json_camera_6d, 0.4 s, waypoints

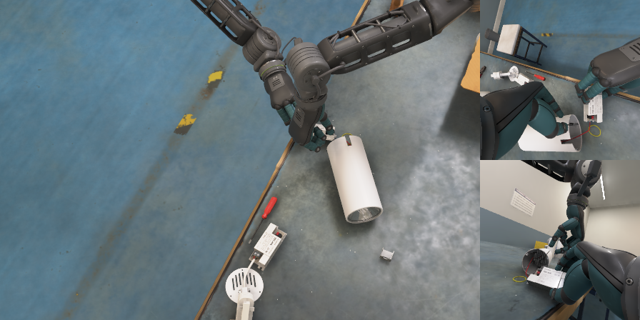R 153 -78 1547, 50 83 27, -8 35 -93, 34, tips 16 21 124, 24 71 125, 7 70 125, -10 43 56. L 184 -52 1456, 65 30 70, 63 -73 -27, 4, tips 15 -33 124, 16 -61 126, 6 -44 74, -10 -40 66. Base. Camera 1352, -8 -49 -87
{"right": {"position": [0.153, -0.078, 1.547], "rotation": [0.865, -0.442, -0.239, -0.080, 0.348, -0.934], "gripper": 0.034, "thumb": [0.016, 0.021, 0.124], "index": [0.024, 0.071, 0.125], "middle": [0.007, 0.070, 0.125], "ring": [-0.010, 0.043, 0.056]}, "left": {"position": [0.184, -0.052, 1.456], "rotation": [-0.432, -0.614, 0.660, 0.629, -0.730, -0.268], "gripper": 0.004, "thumb": [0.015, -0.033, 0.124], "index": [0.016, -0.061, 0.126], "middle": [0.006, -0.044, 0.074], "ring": [-0.010, -0.040, 0.066]}, "base": [0.000, 0.000, 0.000]}

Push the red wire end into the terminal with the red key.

{"right": {"position": [0.153, -0.078, 1.547], "rotation": [0.865, -0.441, -0.238, -0.080, 0.348, -0.934], "gripper": 0.019, "thumb": [0.019, 0.051, 0.115], "index": [0.022, 0.056, 0.121], "middle": [0.006, 0.058, 0.120], "ring": [-0.010, 0.043, 0.056]}, "left": {"position": [0.194, -0.045, 1.463], "rotation": [-0.432, -0.614, 0.660, 0.628, -0.730, -0.268], "gripper": 0.005, "thumb": [0.015, -0.033, 0.124], "index": [0.016, -0.061, 0.125], "middle": [0.006, -0.044, 0.074], "ring": [-0.010, -0.040, 0.066]}, "base": [0.000, 0.000, 0.000]}
